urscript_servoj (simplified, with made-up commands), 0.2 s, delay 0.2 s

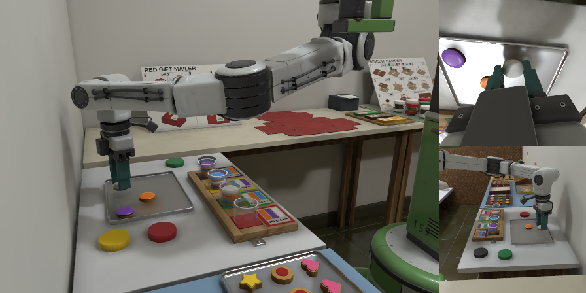R joints -37 79 89 72 -79 -87 -59, 898 -21 40, 1 0 -100, 41 -91 0, 37. Torso joints 336. Base. Camera 811 800 372, -19 -94 -30, -98 20 -1
servoj([-0.6490, 1.3789, 1.5565, 1.2591, -1.3775, -1.5202, -1.0347])
rq_move(155)
set_torso([0.336])
set_base([0.000, 0.000, 0.0000])

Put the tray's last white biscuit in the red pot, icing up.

servoj([-0.8839, 1.4022, 1.5890, 1.5506, -1.4006, -1.5470, -1.1683])
rq_move(160)
set_base([0.000, 0.000, -0.0001])
